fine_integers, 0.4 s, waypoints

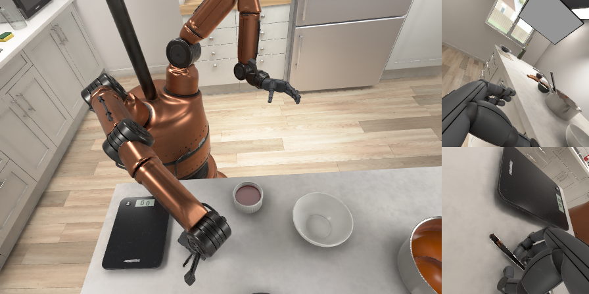R 567 -279 2, 17 2 -99, -97 -16 -17, 9, tips 14 24 91, 15 55 92, 5 36 63, -9 34 56. L 452 257 145, 76 -64 -12, -64 -77 4, 81, tips 13 10 103, 18 -89 104, 3 -89 105, -11 -90 102. Camera 840 -347 709, -53 41 -75, 70 71 -11
56694,-27912,163,-22912,19480,-1719,933,1438,2374,9090,1456,5492,9209,521,3641,6271,-863,3405,5588,45244,25747,14527,19445,-6601,16918,8060,1260,1026,10333,1775,-8897,10428,333,-8946,10526,-1057,-9014,10208

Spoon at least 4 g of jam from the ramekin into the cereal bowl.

56207,-29665,186,-22918,19472,-1730,929,1443,2382,9090,1420,5510,9167,517,3721,6231,-864,3404,5598,45224,25735,14544,19442,-6604,16925,8060,1259,1026,10333,1776,-8897,10428,333,-8946,10526,-1058,-9014,10208
